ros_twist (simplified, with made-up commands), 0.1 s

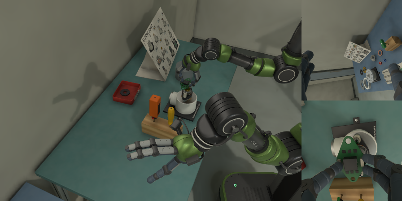R 526 -290 1010, 9 -3 -100, -90 43 -9, 33, tips 0 -24 145, 12 27 146, -12 26 147. L 717 391 1312, 92 25 -32, -31 -8 -95, 126, tips 0 75 145, 12 -74 147, -12 -74 147. Base. Camera 696 751 1888, 1 -72 -70, -100 -1 0

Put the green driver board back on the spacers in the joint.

right_twist: {linear: {x: -0.007, y: 0.009, z: -0.025}, angular: {x: 0.00, y: 0.00, z: 0.00}}
right_gripper: {position: 0.018}
right_thumb: {thumb_x: 0.000, thumb_y: -0.015, thumb_z: 0.009}
right_index: {index_x: 0.000, index_y: 0.019, index_z: 0.009}
right_middle: {middle_x: 0.000, middle_y: 0.014, middle_z: 0.001}
left_twist: {linear: {x: 0.000, y: 0.000, z: 0.000}, angular: {x: 0.00, y: 0.00, z: 0.00}}
left_gripper: {position: 0.126}
left_thumb: {thumb_x: 0.000, thumb_y: 0.000, thumb_z: 0.000}
left_index: {index_x: 0.000, index_y: 0.000, index_z: 0.000}
left_middle: {middle_x: 0.000, middle_y: 0.000, middle_z: 0.000}
cmd_vel: {linear: {x: 0.000, y: 0.000}, angular: {z: 0.00}}
